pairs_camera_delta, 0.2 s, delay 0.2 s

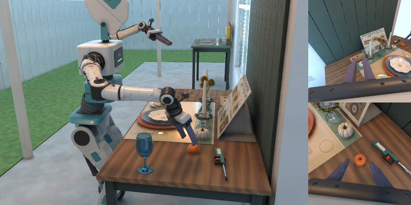R 162 168 1425, 40 76 51, 53 26 -81, 75. L 106 -417 2160, 73 56 -39, -60 26 -75, 20. Base. Camera 679, -3 -95 -31

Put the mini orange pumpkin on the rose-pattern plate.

R: position x=+0 y=+2 z=-3 rotation rx=-0.3 ry=+0.2 rz=+0.0 | L: position x=+0 y=+0 z=+0 | base forward=+0 left=+0 turn_left=+0.0
